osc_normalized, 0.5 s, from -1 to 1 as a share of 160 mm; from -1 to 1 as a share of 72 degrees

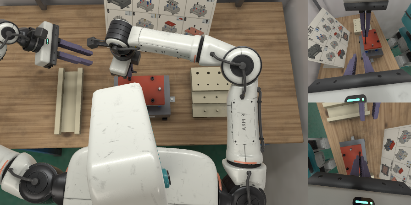R 419 76 226, 0 0 -100, 97 -22 0, 5. L 454 216 246, 5 -71 -71, -100 -7 0, 24. Base. Camera 91 -22 1104, 25 1 -97, 5 -100 1

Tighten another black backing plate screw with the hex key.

[-0.016, 0.009, -0.001, 0.004, 0.000, -0.575, 0.99, 0.000, 0.000, 0.000, 0.000, 0.000, 0.000, 0.63, 0.000, 0.000, 0.000]
